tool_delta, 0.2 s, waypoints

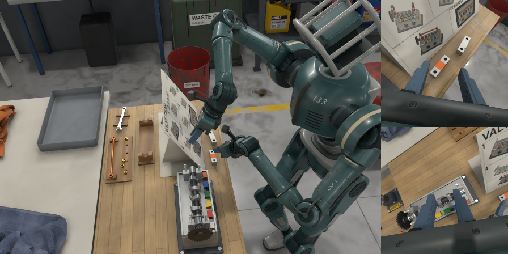R -37 918 929, -51 86 -3, 17 14 97, 30. L 68 1127 1078, -42 65 64, 83 -1 56, 50. Base. Camera 1257, -4 68 73, 100 5 0

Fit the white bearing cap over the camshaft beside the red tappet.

R509526500508505484500 L514518551488500509500
